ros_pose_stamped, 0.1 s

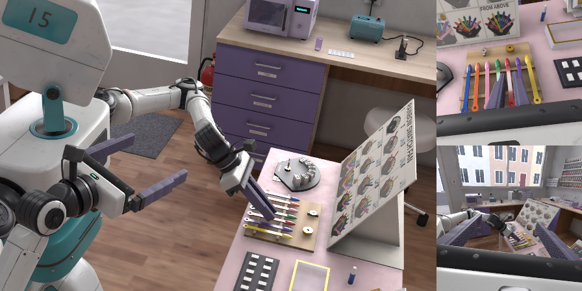R 326 -83 350, 39 92 -7, 91 -40 -12, 128. L 539 235 38, 70 0 -72, 1 -100 0, 16. Base. Camera 625 -940 963, -17 83 -53, 96 26 9
right_pose: {position: {x: 0.3262, y: -0.0828, z: 0.3503}, orientation: {x: -0.633, y: -0.366, z: -0.545, w: 0.410}}
right_gripper: {position: 0.1280}
left_pose: {position: {x: 0.5386, y: 0.2349, z: 0.0380}, orientation: {x: -0.926, y: -0.003, z: -0.377, w: 0.000}}
left_gripper: {position: 0.0164}
base: {forward: 0.0000, left: 0.0000, turn_left: 0.000}

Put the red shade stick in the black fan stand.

left_pose: {position: {x: 0.5383, y: 0.2352, z: 0.0348}, orientation: {x: -0.926, y: -0.004, z: -0.377, w: 0.000}}
